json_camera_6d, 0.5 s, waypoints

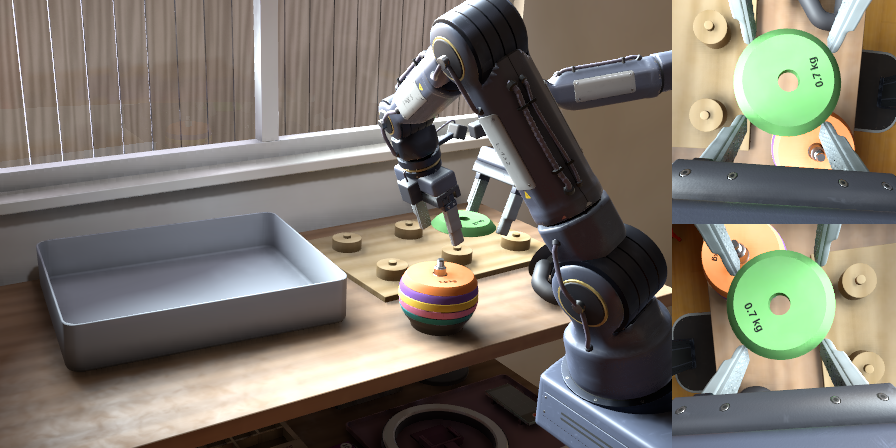R 264 -6 1447, -32 94 15, -50 -30 81, 78. L 176 8 1398, 29 82 49, 50 31 -81, 79. Base. Camera 629, 2 -94 -34
{"right": {"position": [0.264, -0.006, 1.447], "rotation": [-0.806, -0.188, -0.561, -0.497, -0.299, 0.815], "gripper": 0.078}, "left": {"position": [0.176, 0.008, 1.398], "rotation": [0.813, -0.485, 0.321, 0.502, 0.307, -0.808], "gripper": 0.079}, "base": [0.000, 0.000, 0.000]}

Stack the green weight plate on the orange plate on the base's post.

{"right": {"position": [0.211, 0.028, 1.369], "rotation": [-0.800, -0.214, -0.560, -0.489, -0.306, 0.817], "gripper": 0.077}, "left": {"position": [0.135, 0.041, 1.329], "rotation": [0.812, -0.496, 0.307, 0.492, 0.301, -0.817], "gripper": 0.077}, "base": [0.000, 0.000, 0.000]}
